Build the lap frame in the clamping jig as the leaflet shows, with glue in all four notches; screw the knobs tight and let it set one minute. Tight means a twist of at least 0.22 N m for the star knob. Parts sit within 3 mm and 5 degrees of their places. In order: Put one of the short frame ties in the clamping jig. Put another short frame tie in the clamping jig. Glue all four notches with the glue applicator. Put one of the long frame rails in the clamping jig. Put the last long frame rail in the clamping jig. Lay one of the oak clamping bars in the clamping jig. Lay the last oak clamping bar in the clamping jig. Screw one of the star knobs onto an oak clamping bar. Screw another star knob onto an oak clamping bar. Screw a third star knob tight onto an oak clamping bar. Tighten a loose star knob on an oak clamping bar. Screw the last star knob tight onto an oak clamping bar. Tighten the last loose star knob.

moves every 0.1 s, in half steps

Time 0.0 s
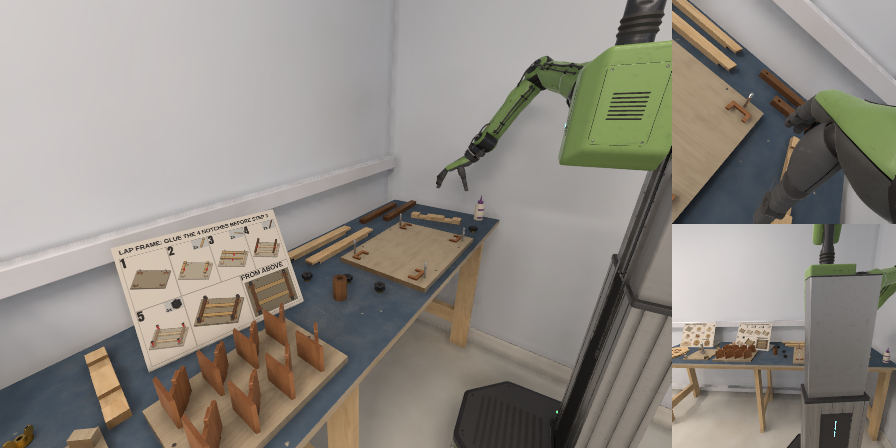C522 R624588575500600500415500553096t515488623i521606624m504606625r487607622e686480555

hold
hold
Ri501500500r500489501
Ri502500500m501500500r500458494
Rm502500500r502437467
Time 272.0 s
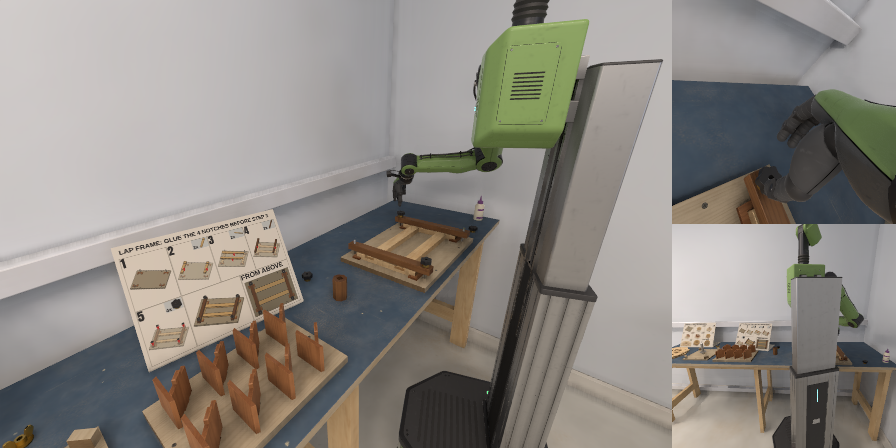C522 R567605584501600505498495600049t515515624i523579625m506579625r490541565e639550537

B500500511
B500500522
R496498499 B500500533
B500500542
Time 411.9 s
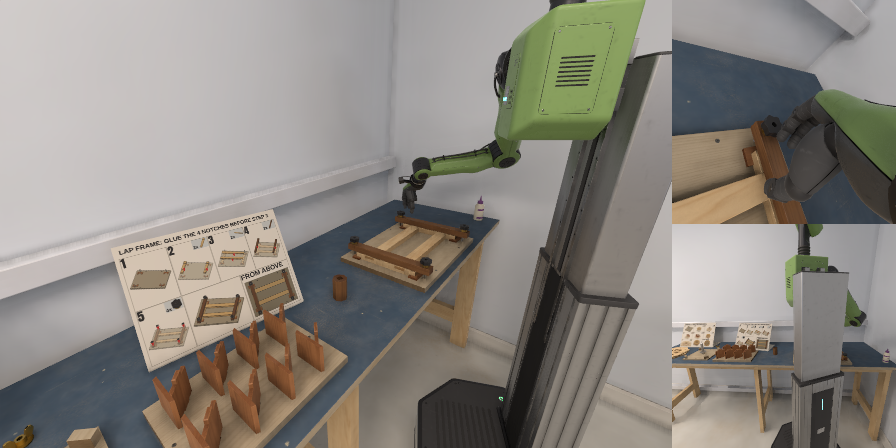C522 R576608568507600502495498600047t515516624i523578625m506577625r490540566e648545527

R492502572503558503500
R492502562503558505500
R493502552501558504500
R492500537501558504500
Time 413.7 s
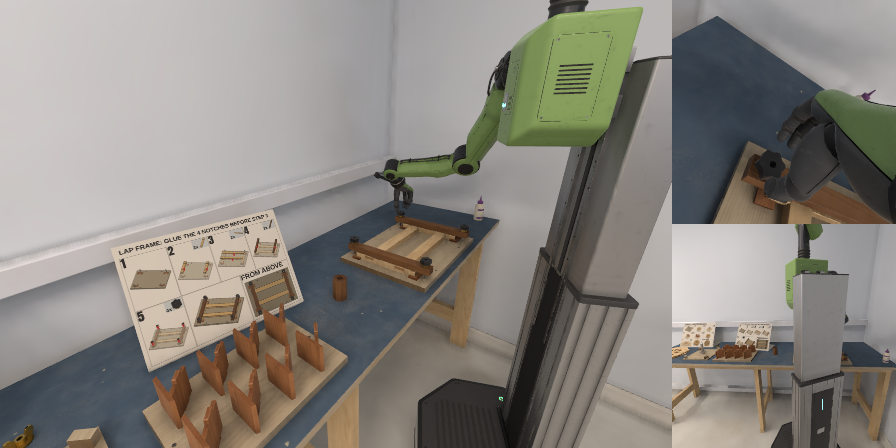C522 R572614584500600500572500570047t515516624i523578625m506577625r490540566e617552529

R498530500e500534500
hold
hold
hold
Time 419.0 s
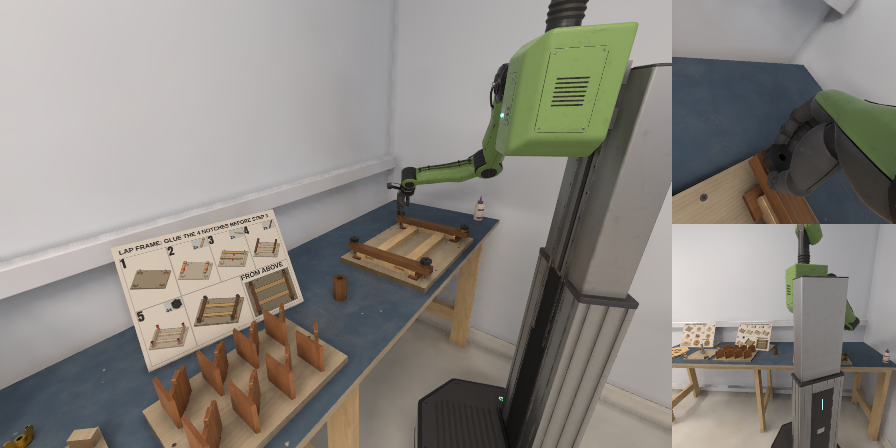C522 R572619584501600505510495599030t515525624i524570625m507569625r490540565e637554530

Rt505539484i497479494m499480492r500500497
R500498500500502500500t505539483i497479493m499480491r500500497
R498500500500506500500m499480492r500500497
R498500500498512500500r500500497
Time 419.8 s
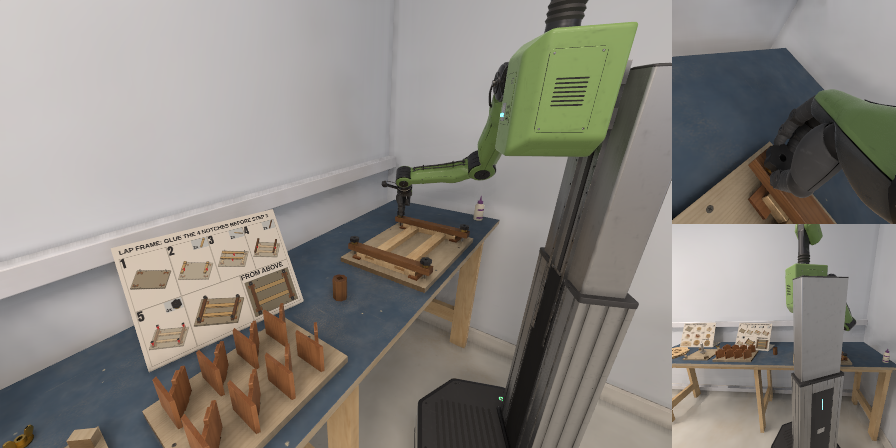C522 R571619584501600502532498595028t512526624i525568625m507569625r490541557e631556530

R502500500498528502500
R502500500498526500500t509539483r500501499
R500500500498524500500
R500500500498520500500
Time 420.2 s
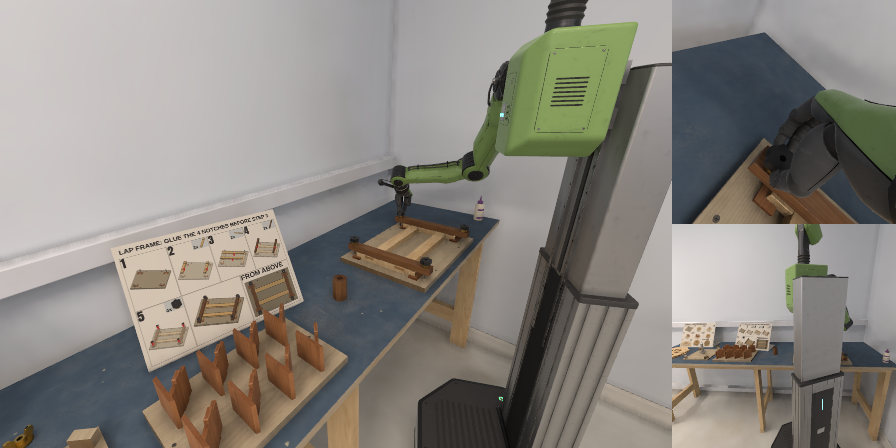C522 R571619584501600501548499588028t513525624i525568625m507569625r490542556e626556529

R500500500500512500500
R500500498500506500500t510540482r500501500
hold
hold
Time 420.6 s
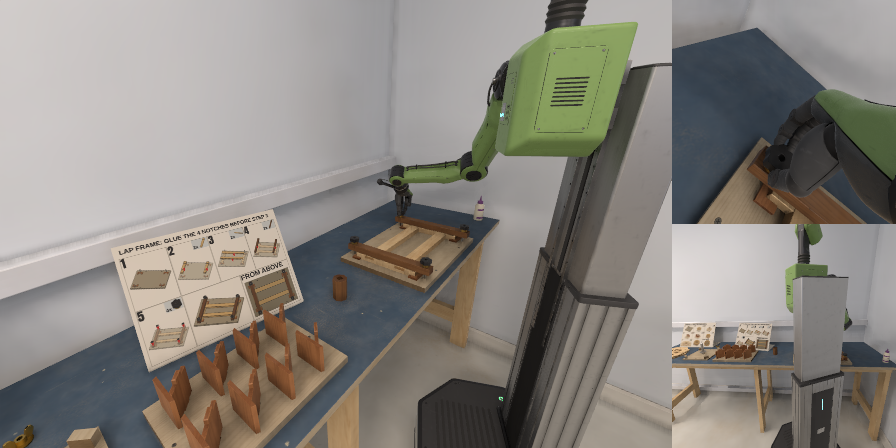C522 R571619584501600501552499586028t515525624i525568625m507568625r490543556e624556529

R500500500500514500500
R500500500500528502500
R500500500500534502500
R500502500500534500500
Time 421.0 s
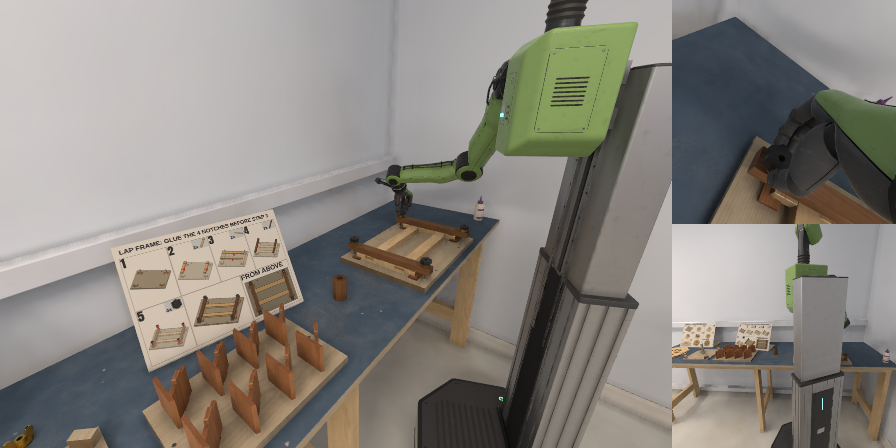C522 R572619584500600500566500575028t516525624i525568625m507568625r490543556e620556529

R500500500498534500500
R500500500500534500500
R500500500500534500500
R500500500500534498500
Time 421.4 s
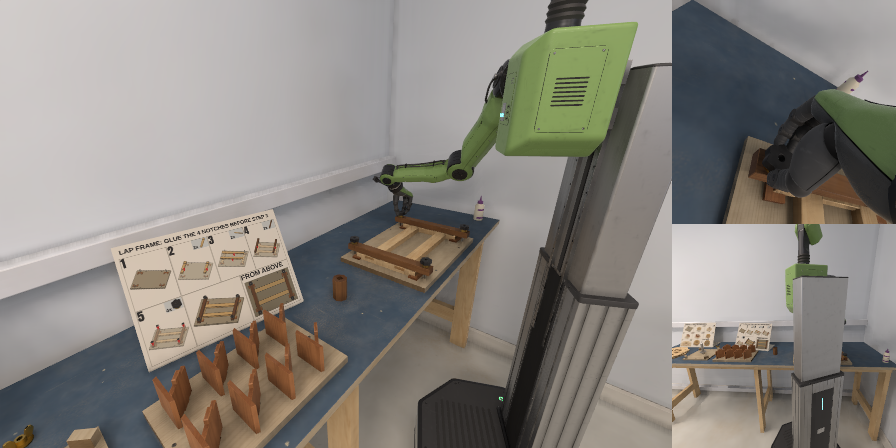C522 R571619584500600500581500559028t515525624i525568625m507568625r490543556e612555529

R500500500500534498500
R500500500500532498500
R500500500500520500500
R500500500500508500500
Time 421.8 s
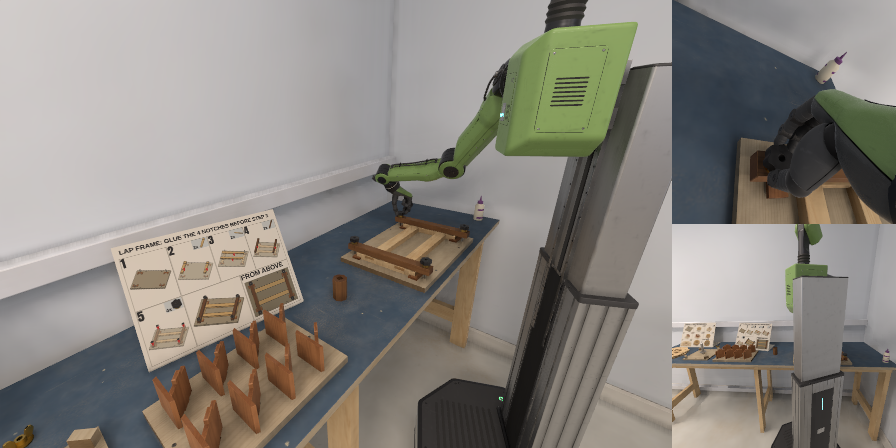C522 R571619584502600501591498541028t515525624i525568625m507568625r490543556e605553530

hold
hold
R500500500502512500500
R500500500502524498500
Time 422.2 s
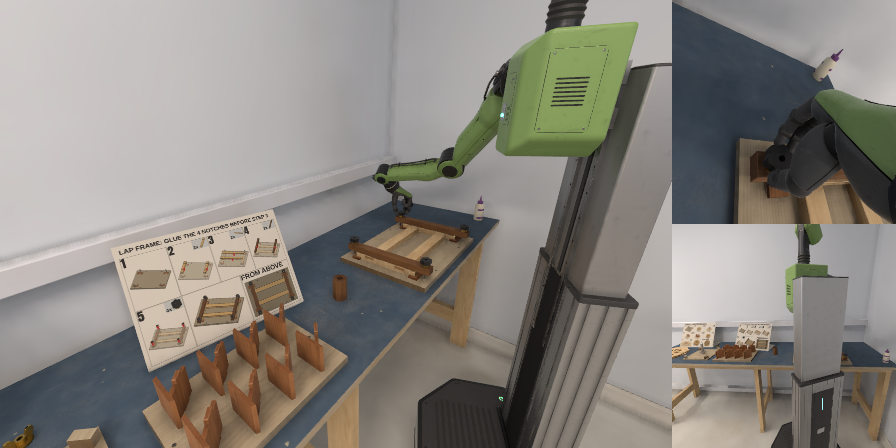C522 R571619584502600501593498536028t515525624i525568625m507568625r490543556e604553530

R500500500500530498500
R500500500501532496500
R500500500501532496500
R500500500500530498500
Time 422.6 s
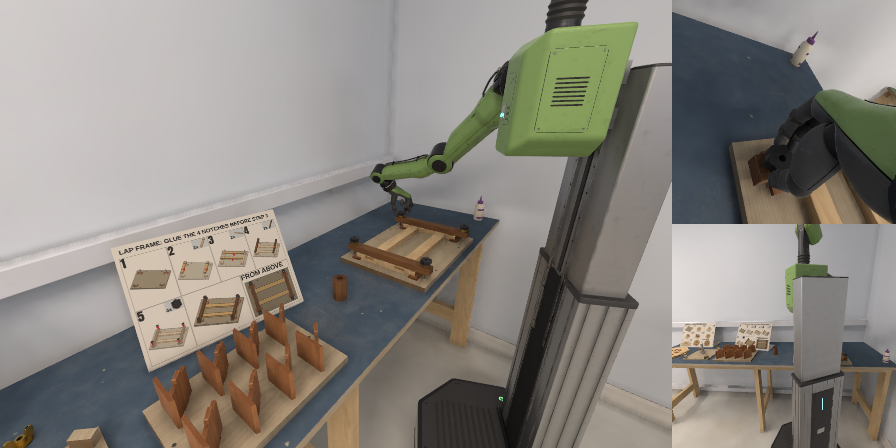C522 R571619584504600501598496517028t514525624i525568625m507568625r490543556e595549531

R502500500500530498500
R502500500498528498500
R502500500498518500500
Rt510541482
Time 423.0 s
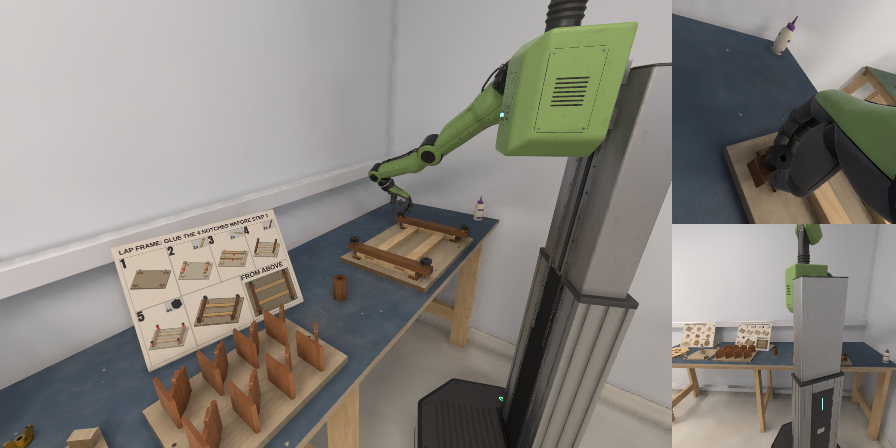C522 R571619584505600499600495499028t513525624i525568625m507568625r490543556e586541533

R502500498
hold
Rt508531489i497485496m499485494
Rt503511498i499495499m500495499
Rt500499500i500501500m500501500
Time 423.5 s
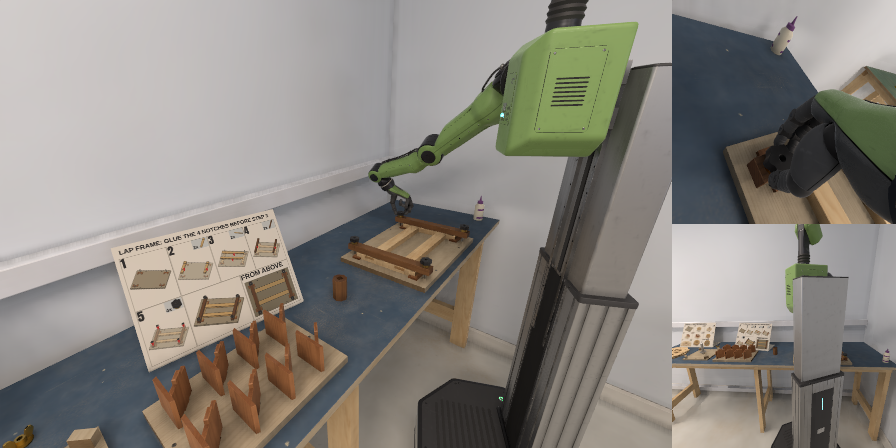C522 R571619584505600499600495499030t513524624i525568625m507569626r490543556e586541533

Rt500498500i500502500m500502500
R502502498500498500500t500498500i500503500m500503500
R500500498500496500500t501497500i500504500m500504500
R500500500502490500500t501493500i500506500m500505500r500498504
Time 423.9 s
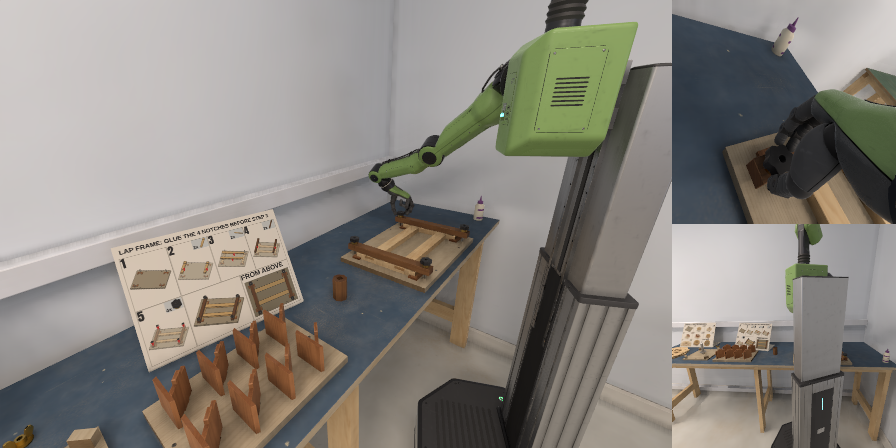C522 R571619584505600499600495501038t513520624i525572625m507573625r490543556e587542533

R500500500502472502500t502495500i499504500r500499505
R502500498501454504500t501498500r500499505
R502498498499442506500t501501500r500499505
R502498500497430505500r500499505
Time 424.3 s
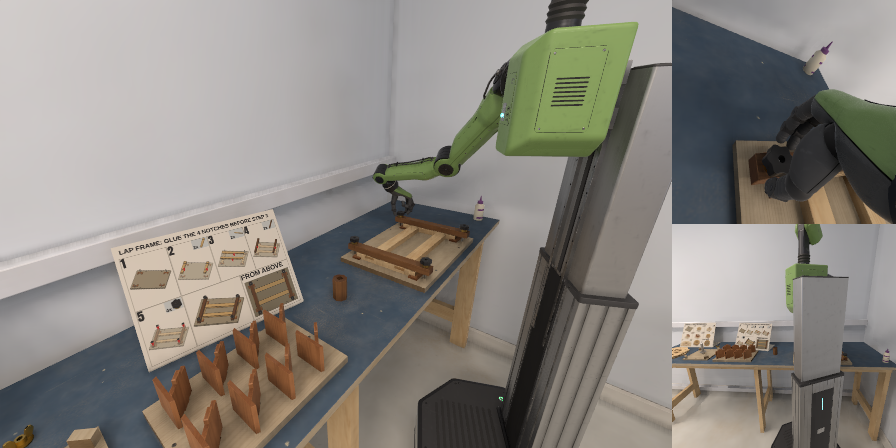C522 R572619584502600501593498535044t515517624i524575625m507576625r490541563e601552530

R502500500497420505500t500501500
R500500500499416504500t500501500r500499502
R498500500500416502500
R498500500502418498500
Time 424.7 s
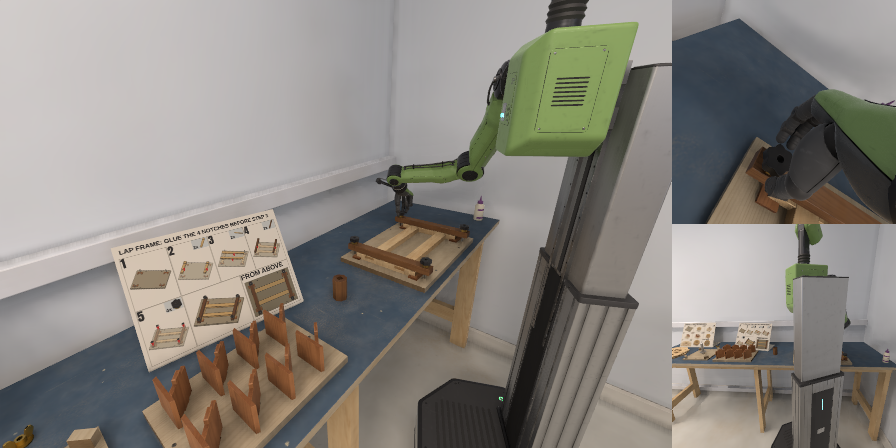C522 R572619584500600501556499583043t515518624i524575625m507576625r490540566e621556529

R496502499503426497500
R496502499502454498500
hold
hold
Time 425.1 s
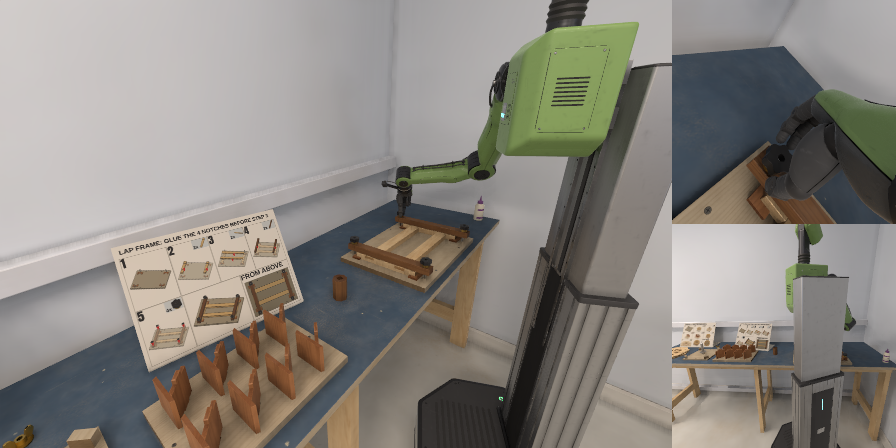C522 R572619584501600502531498595043t515518624i524575625m507576625r490540566e631556530

R498500498500500500500
R500500498
Rt500505500i500496500m500495500
hold
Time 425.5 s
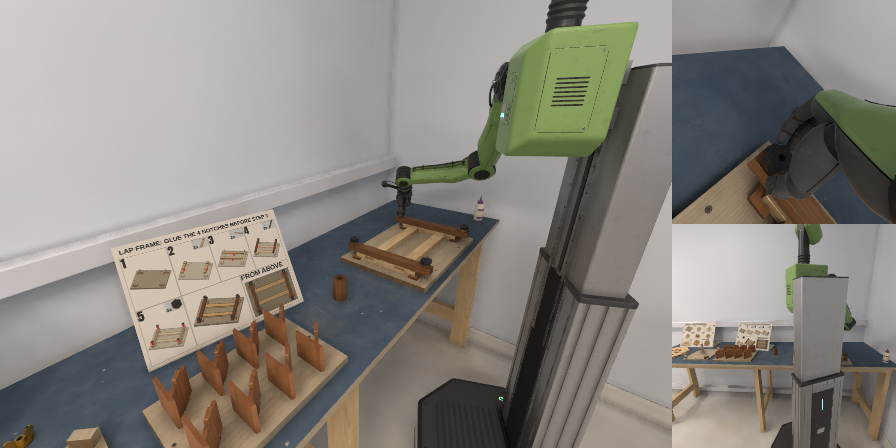C522 R572619584501600502530498595038t515520624i524573625m507573625r490540566e631556530

Rt500505500i500496500m500495500
Rt500504500i500496500m500495500
Rt500504500i500496500m500495500
Rt500501499i500501500m500499499
Rt501517496i499493499m499492497r500501498
Rt503532489i498485496m499485494r500500497
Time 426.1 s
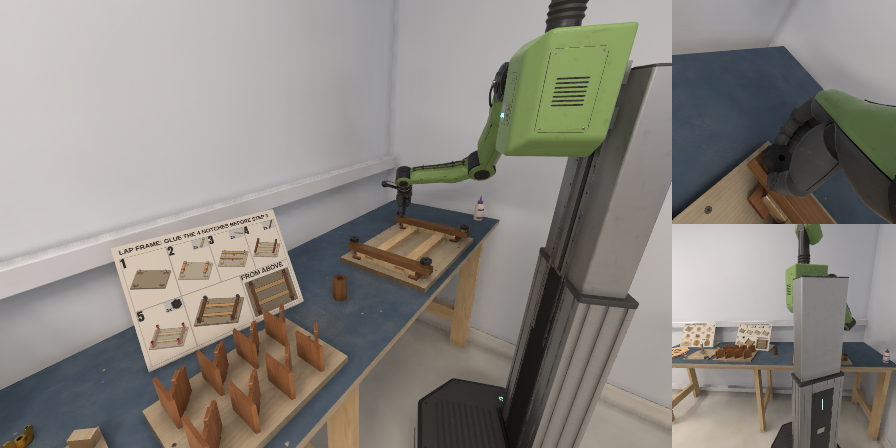C522 R572619584501600502530498595032t515523624i524571625m507569625r490540566e631556530

R500498500500502500500t505541483i497480494m499480492r500500497
R500498500500508500500t505539483r500500497
R500498500500514502500t506540482i497479493m499480491r500500497
R500498500498522502500r500500497
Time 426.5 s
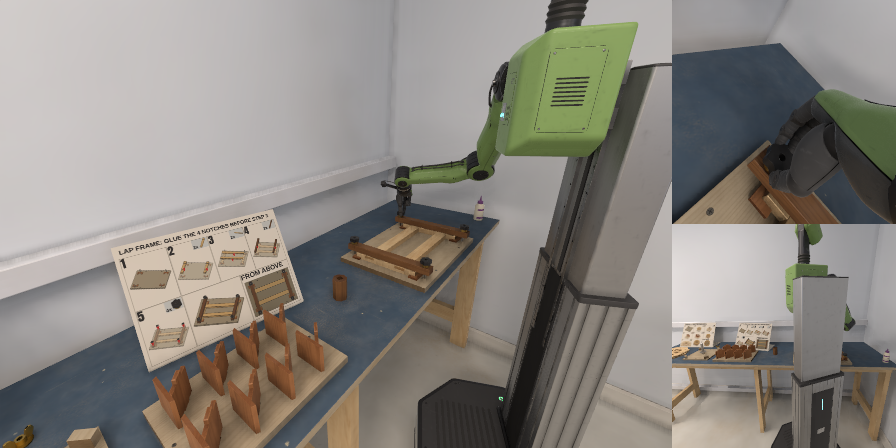C522 R572619584501600502535498594027t513526624i523569625m506568625r490540561e630556529

R500498500498530502500r500500497
R500498500498532502500
R502498500498530500500t510540482m501480491r500501497
R502498500498528500500
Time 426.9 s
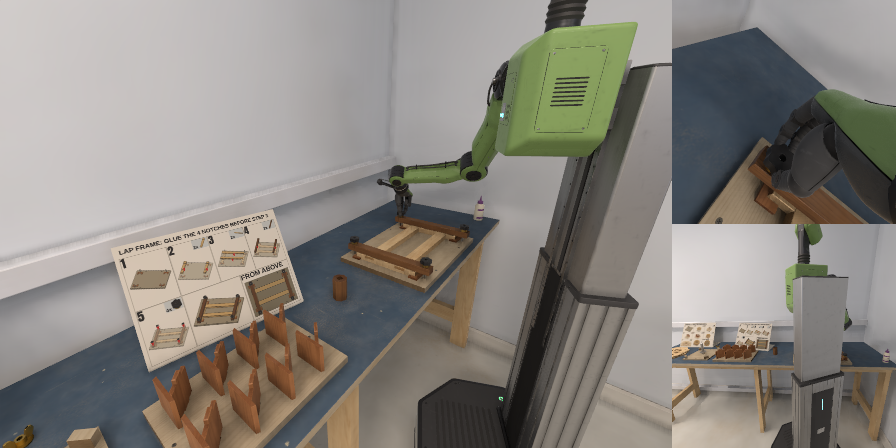C522 R571619584500600501552499585027t510526624i524568625m505567625r490540559e623556529

R500498498500526500500
R500500498500524502500t511540482r500501499
R500500500500520500500
R500498500500512500500
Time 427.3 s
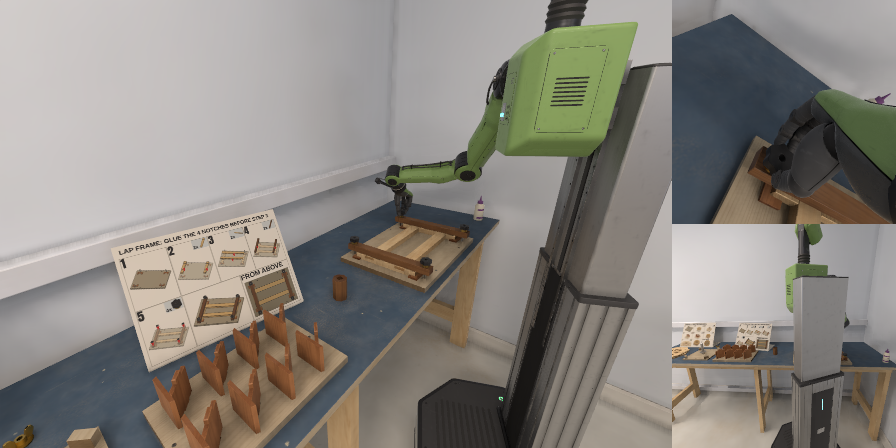C522 R572619584500600500567500574027t511526624i524568625m507567625r490542556e619556529

Rt512541481r500501499
hold
hold
R500498500500514500500
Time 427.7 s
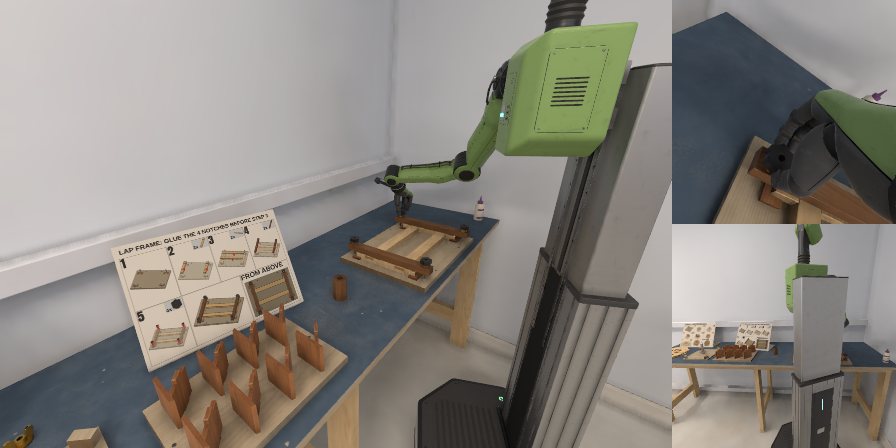C522 R572619584500600500568500573027t511525624i524568625m507567625r490543555e618556529

R500498500500526500500t513541481
R500498500500532500500
R500498500500532498500
R500498500500532498500
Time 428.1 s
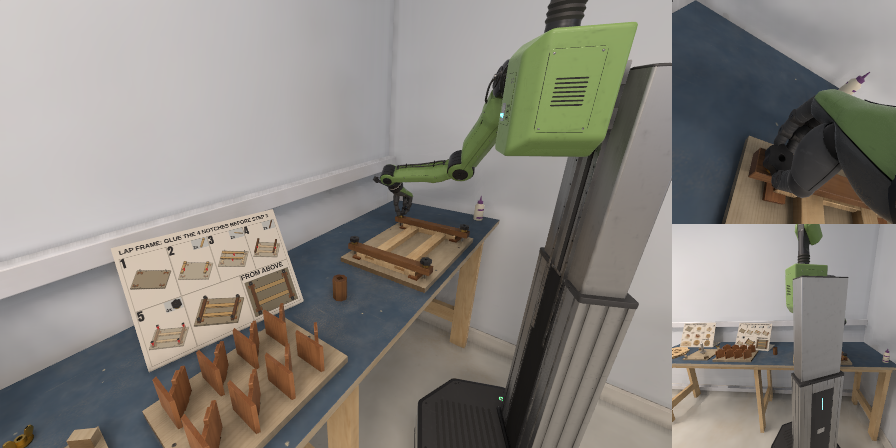C522 R571619584500600500581500558027t510526624i524567625m507567625r490543555e612555529

R500498500500530498500t516541481
R500498498500522498500
Rt520541481m498479491
hold
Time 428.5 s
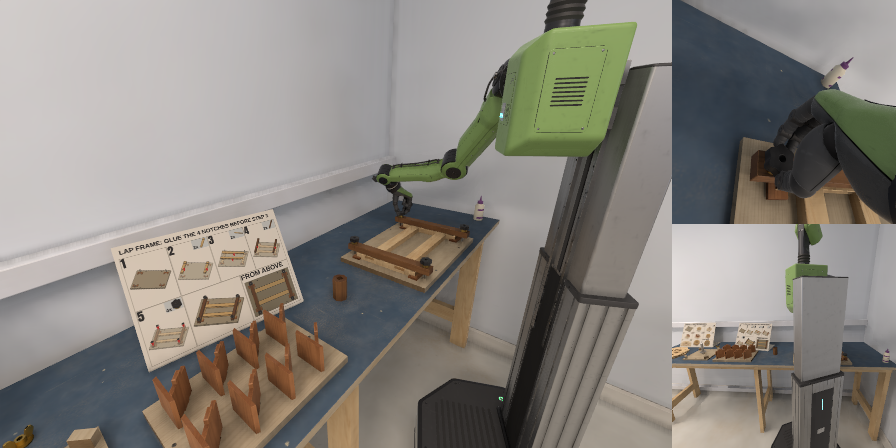C522 R571619584501600500588499547026t507526623i525567625m507567625r490543555e607554530

Rt522542480i496480493
R500498498500500500500
R500498498500490502500
R500498500500480502500
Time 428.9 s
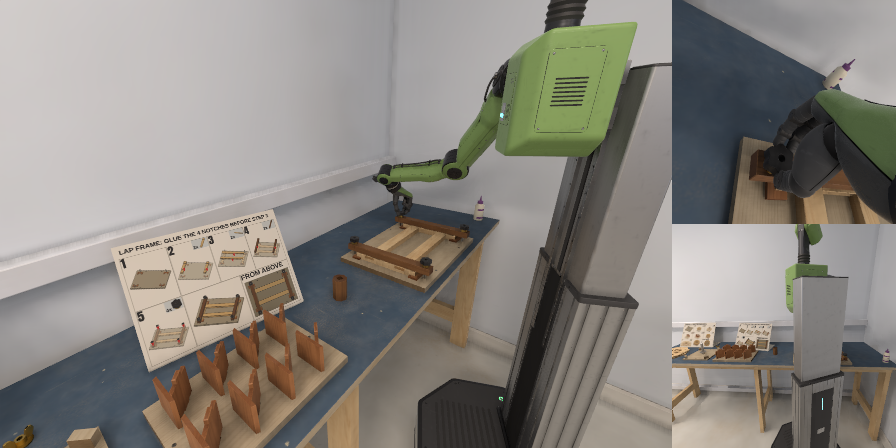C522 R572619584501600500586499550026t509526624i525567625m507567625r490543555e609555529

R500498500500474502500
R500498502500476502500t520542479i495479492
R498498502500486500500m499482492
hold
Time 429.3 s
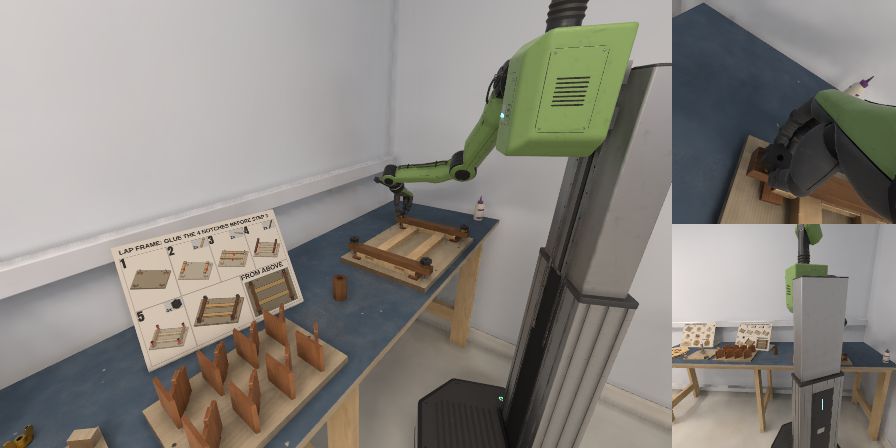C522 R572619583500600500577500564027t514525624i524568625m506565625r490543555e615556529

hold
R495498505t513533488i497483495m499487495
R494498507500504502500t505512498i499494499m500495499
R494498507t500499500i500501500m500501500
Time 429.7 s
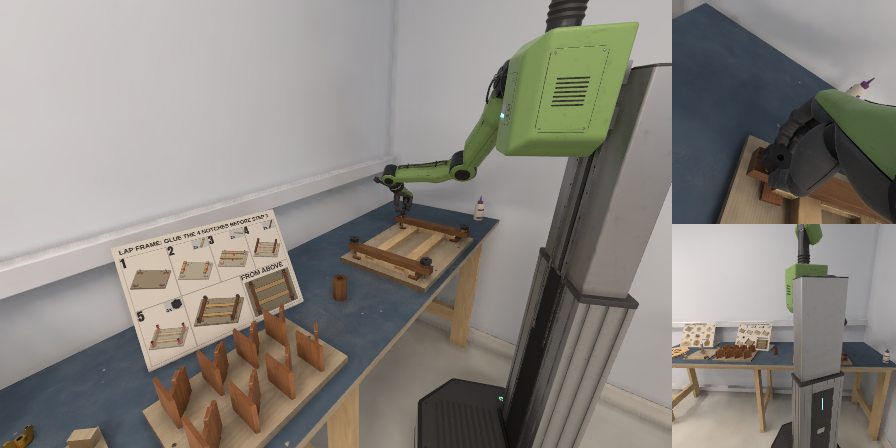C522 R572619584500600500577500564028t513524625i524568625m506566625r490543555e614556529

R494498507500500502500t501498500i500502500m500502500
R493500505500498502500t502498500i500504500m500503500
R495500503500492502500t503498500i500505500m500504500
R498500502500476500500t502494499i500507500m501508499r500498505
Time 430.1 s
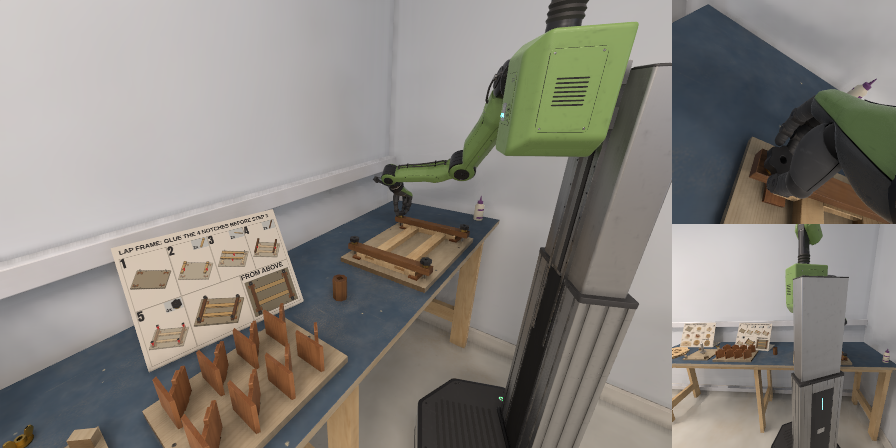C522 R571619585500600500575500566036t514521625i524572625m506570626r490543555e614556529

R498498500500462500500t501495499i500503500m501508499r500499506
R500498498500472500500t500498500m500504500r500500506
Rr500499505
Rt500502500r500499504
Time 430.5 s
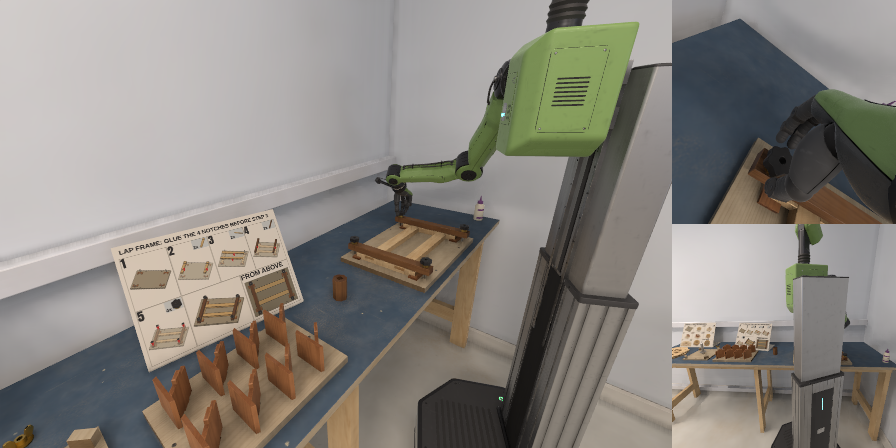C522 R571618585500600500562500578045t515516624i524576625m506577625r490541563e620556529

Rt500501500m500499500r500499503
hold
hold
Rt500505500i500495500m500495500r500500501
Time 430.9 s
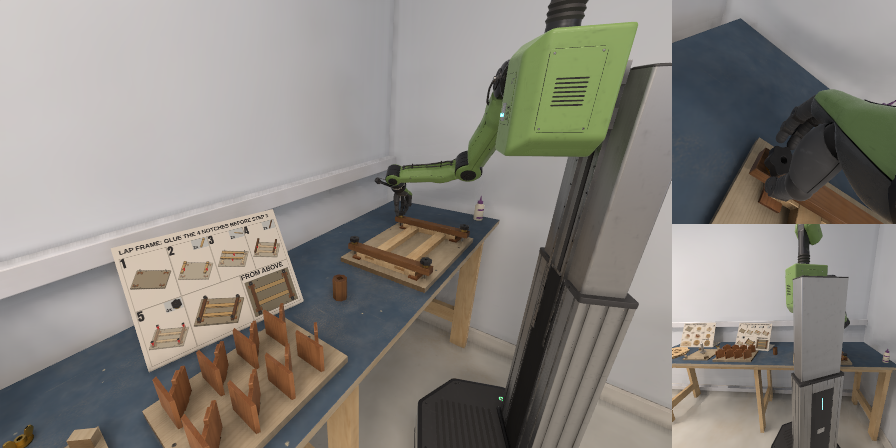C522 R571619585500600500562500578043t515517624i524576625m506576625r490541565e620556529

hold
Ri500495500m500495500
Rt500504500i500495500m500495500
Rt500499500i500495500m500496500
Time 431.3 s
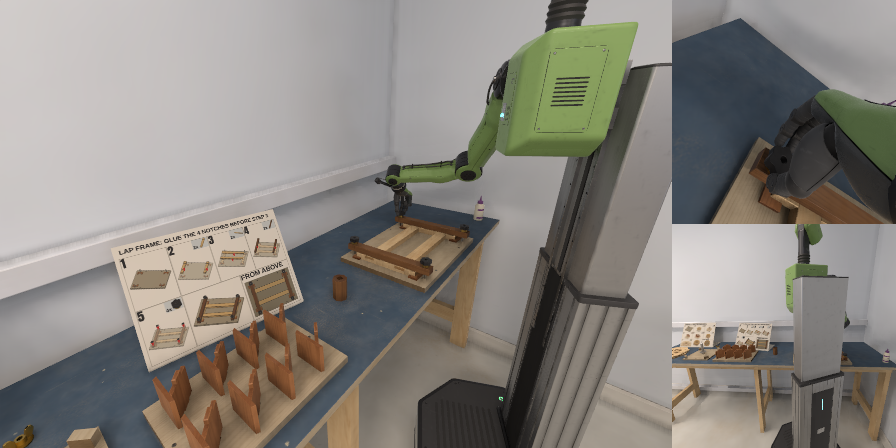C522 R571619584500600500562500578033t515522624i524569625m506570625r490541566e620556529

Ri500497500m500501500
Rt501515497i499493498m500494498r500500499
Rt503531490i498486495m499486494r500500497
Rt503533489i497485495m499485494
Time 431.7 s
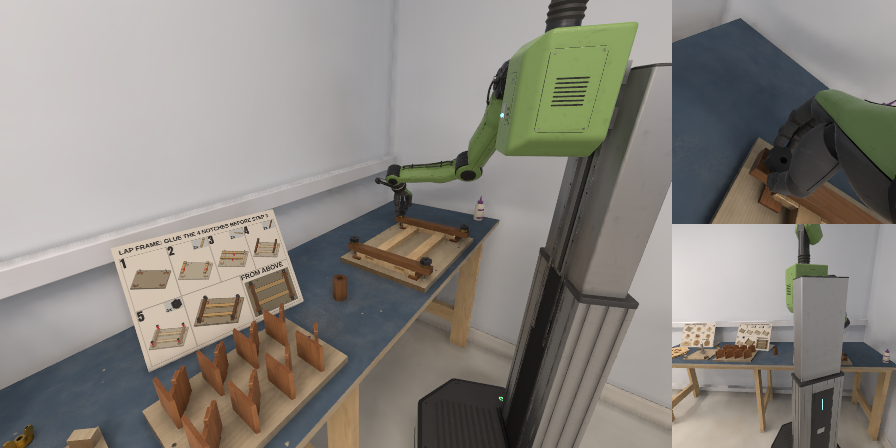C522 R571619585500600500562500578029t515524624i524567625m506568625r490541565e620556529

Rt502528491i497486496m500487495r500500497
R502500498500502500500t502528491i498485496m500486495r500500497
R505500495500508500500r500500497
R506500493500518500500t502530489i498484495m500485494r500500497
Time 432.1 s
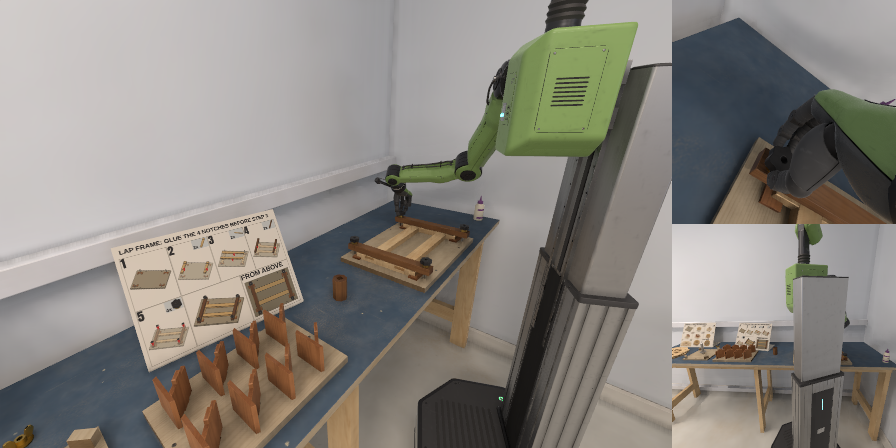C522 R571619584500600500564500577028t515524624i525567625m506568625r490541561e619556529

R505502495500526500500t503534487i496483494m500483493r500500497
R503500495500530500500t504538485i496481493m499481492
R504500493500532500500t505539484i496480493m498480492r500501498
R506502493500530498500t507539483r500501498
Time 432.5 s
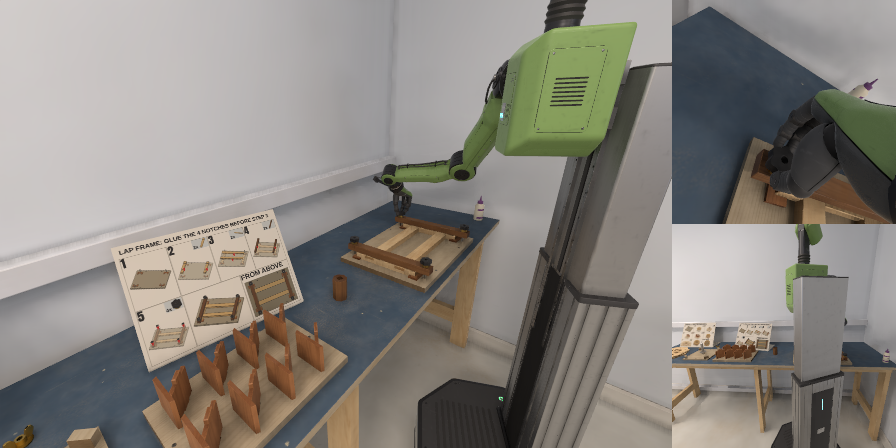C522 R571619585499600501578500563027t511525624i525566625m506569625r490541558e614556529

R506502493500528498500m499479491
R506500491500526498500t511539483r500501499
R507500489498526498500
R507502489498520498500t514539483m498478490r499501499
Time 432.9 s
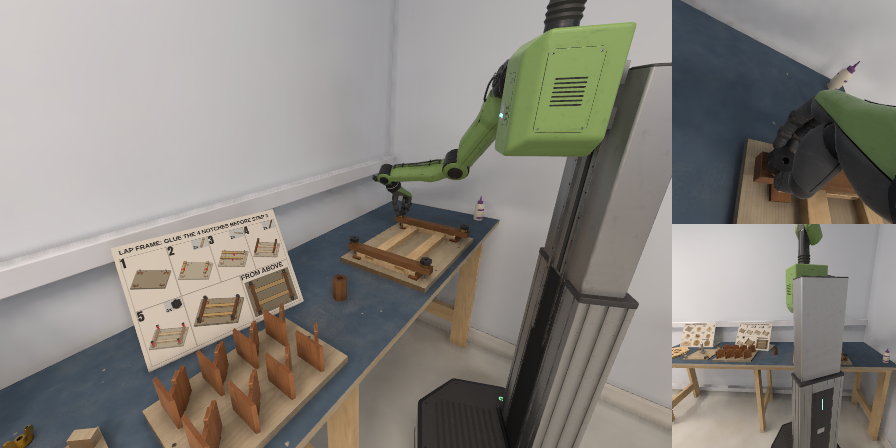C522 R571619585500600501587499549026t507525623i525564625m508570625r490542556e608554530

R507502489498512498500
R507500489t517539483m497477490r500501500
hold
Rt518539483
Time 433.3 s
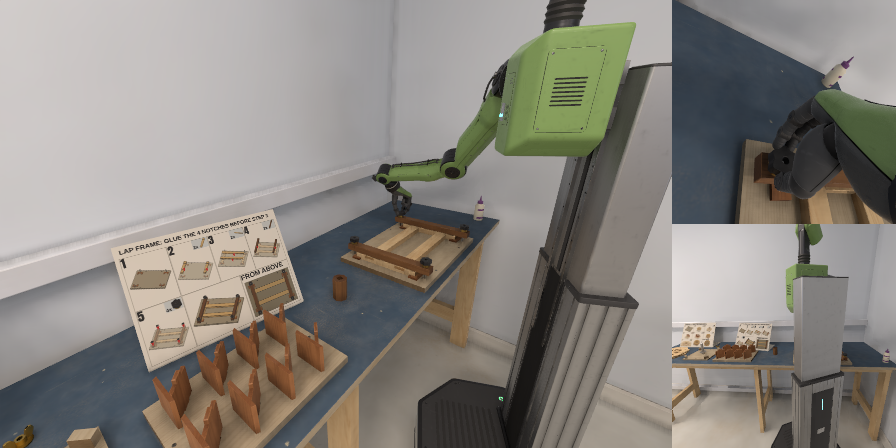C522 R571619585500600501589499546026t507525623i525564625m509570625r490543556e607554530

R507500489500498500500
R507500489498486500500t519540482
R507500489498476500500
R506500491498476500500
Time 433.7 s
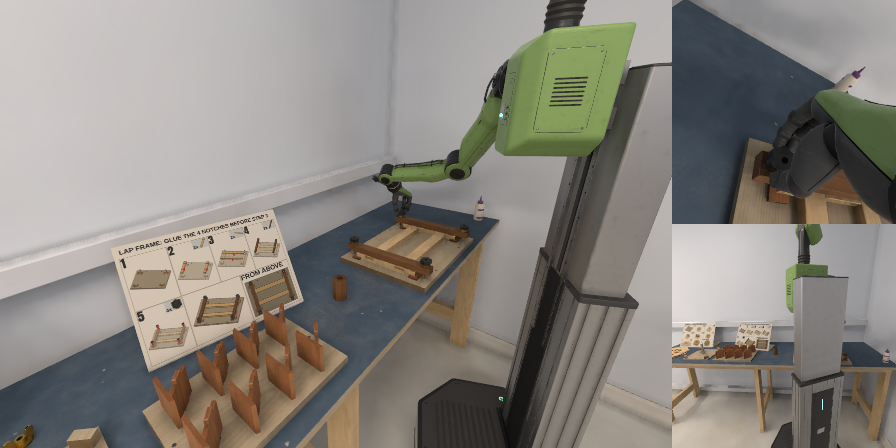C522 R571619585500600501583500555027t513525624i525565625m508569625r490543556e611555529

R506500493498482500500
hold
hold
R500498498500500500500
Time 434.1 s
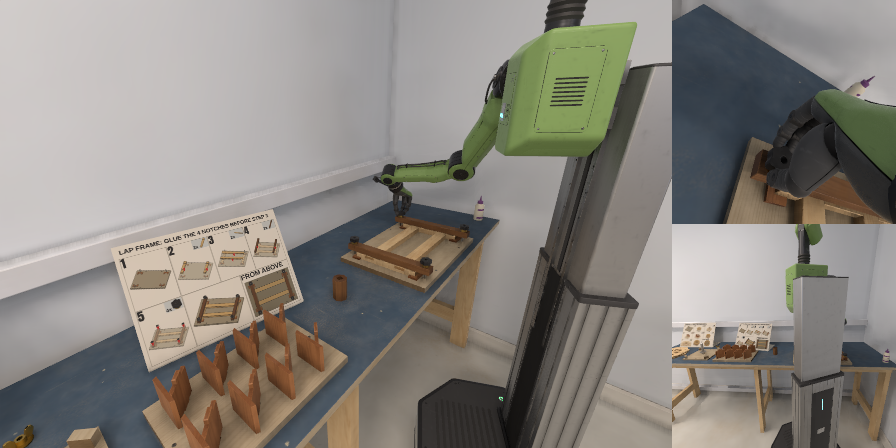C522 R571619585500600500578500563027t516525624i525565625m507569625r490543556e614556529

Rt511540482i496480492
hold
hold
R500498498500500500500
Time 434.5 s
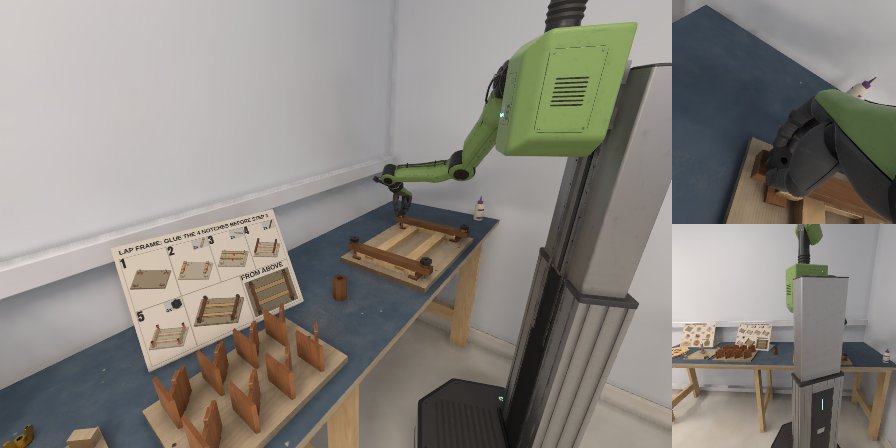C522 R571619585499600500577500564027t517525624i525565625m507568625r490543556e614556529

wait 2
Rt508540482
Rt508539484i496482493m498480491
R501500496500504500500t504519495i498491498m499490497
R504500493500506500500t501500500i501500500m501500500
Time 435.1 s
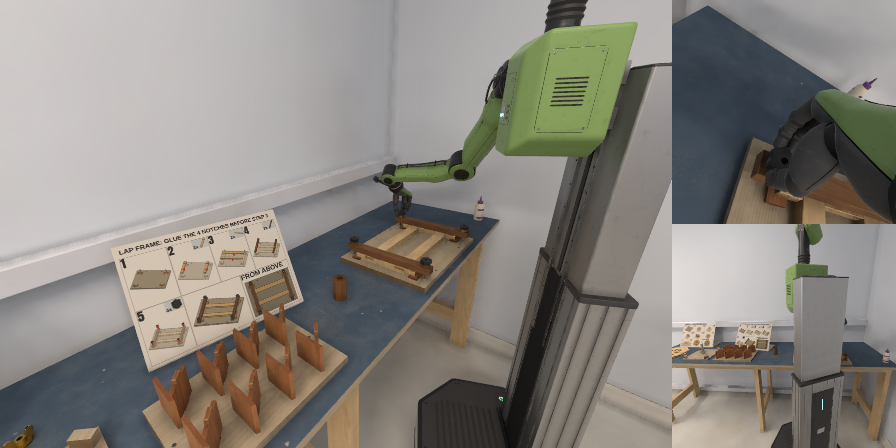C522 R571619585499600500577500564028t517524624i525566625m507569625r490543556e614556529

R504500491500508500500t501498500i501501500m501501500
R504502493t501498500i500502500m500502500
Rt500497500i499503500m500503500
Rt499492500i499508500m499508500r500499503
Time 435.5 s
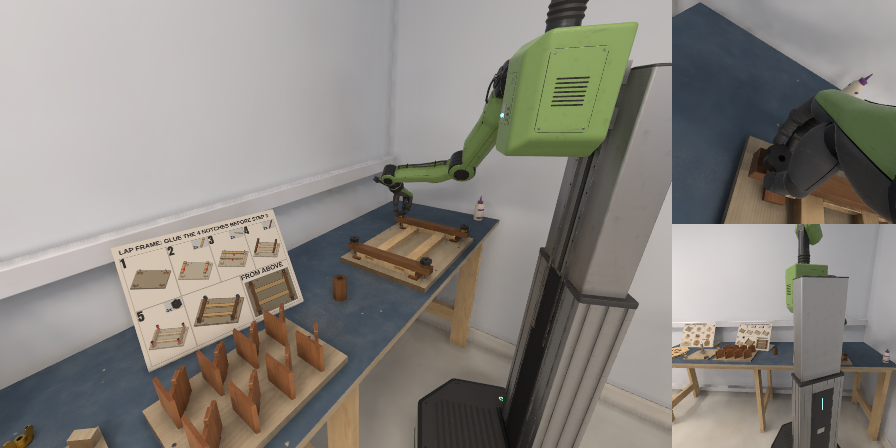C522 R572619584500600501578500562036t518521624i525570626m508572625r490543556e614556529

Rt498493500i499510500r500498506
Rt498496500i499507500m499503500r500497507
Rt498500500i499502500r500498506
R500488500502498500500r500499504
